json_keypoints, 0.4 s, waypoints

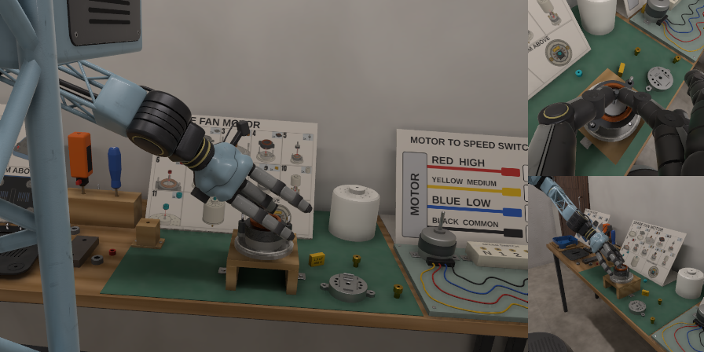R 556 -226 945, 48 -61 -63, -76 -65 6, 2, tips 0 -14 175, 30 95 176, 0 11 178, -30 95 176. Base. Camera -286 -278 1285, 95 6 -32, 9 -99 6
{"arm": {"points": [498.9, -153.2, 1020.9, 564.5, -219.3, 944.4, 548.0, -233.5, 945.6], "thumb": [0.0, -13.9, 175.4], "index": [30.3, 95.4, 176.4], "middle": [0.0, 11.2, 177.9], "ring": [-30.3, 94.8, 176.1]}, "base": [0.0, 0.0, 0.000]}

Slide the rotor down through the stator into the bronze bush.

{"arm": {"points": [498.1, -153.2, 1017.2, 563.0, -220.0, 940.8, 547.8, -233.0, 941.9], "thumb": [0.0, -1.3, 169.4], "index": [30.3, 95.3, 176.5], "middle": [0.0, -9.0, 168.1], "ring": [-30.3, 94.5, 176.2]}}
